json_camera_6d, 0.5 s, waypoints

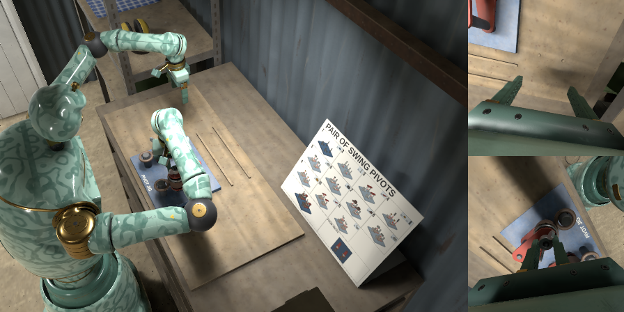R -191 39 1425, 1 65 76, -100 8 -6, 25. L -202 -237 1637, 1 66 75, -47 -66 58, 90. Base. Camera 1233, -1 -66 -75
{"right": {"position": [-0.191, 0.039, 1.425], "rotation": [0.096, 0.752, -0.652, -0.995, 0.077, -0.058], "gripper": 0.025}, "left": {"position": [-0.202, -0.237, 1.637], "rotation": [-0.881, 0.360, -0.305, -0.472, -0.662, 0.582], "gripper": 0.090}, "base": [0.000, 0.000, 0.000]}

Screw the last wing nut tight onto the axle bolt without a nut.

{"right": {"position": [-0.190, 0.038, 1.424], "rotation": [0.073, 0.752, -0.655, -0.997, 0.059, -0.043], "gripper": 0.063}, "left": {"position": [-0.202, -0.237, 1.637], "rotation": [-0.881, 0.362, -0.305, -0.473, -0.661, 0.583], "gripper": 0.090}, "base": [0.000, 0.000, 0.000]}
